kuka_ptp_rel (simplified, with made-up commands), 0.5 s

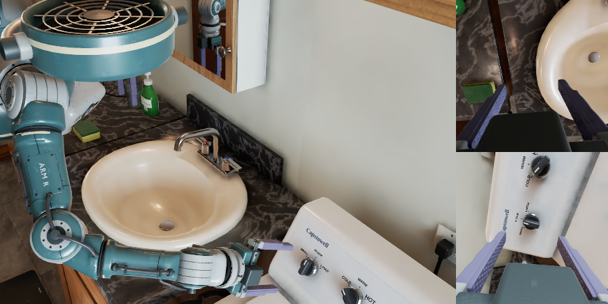R joints -24 41 33 77 98 -38 17, 334 -501 1069, 85 0 -52, -51 -17 -84, 80. L joints 61 47 -61 75 70 -91 23, 397 295 1101, 0 0 -100, 0 -100 0, 80. Torso joints 787. Camera -161 -1009 1799, 49 68 -55, 81 -58 1

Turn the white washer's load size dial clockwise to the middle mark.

R: PTP_REL {A1 -0.23, A2 -0.06, A3 0.22, A4 0.22, A5 -0.05, A6 -0.07, A7 0.09}
L: PTP_REL {A1 -0.03, A2 0.02, A3 0.00, A4 0.06, A5 0.01, A6 0.01, A7 0.04}
